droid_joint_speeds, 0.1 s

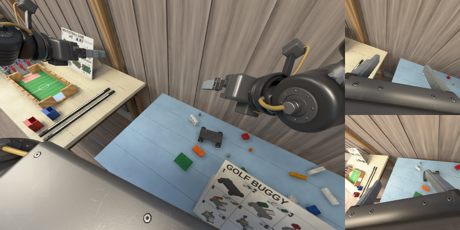R joints 144 9 -110 140 -47 -25 28, 436 13 469, 63 47 -62, 36 -88 -30, 110. L joints 51 113 -31 142 -44 -13 -48, 426 474 491, 88 -3 -48, -3 -100 2, 110. Torso joints 765. Base. Camera 120 31 715, 58 25 -78, 40 -92 0

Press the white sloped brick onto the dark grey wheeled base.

[-0.06, 0.11, -0.03, 0.01, 0.01, -0.01, -0.12, 0.24, -0.02, -0.01, 0.03, 0.00, -0.01, -0.01, 0.01, 0.00, 0.000, 0.000, 0.000, 0.00]
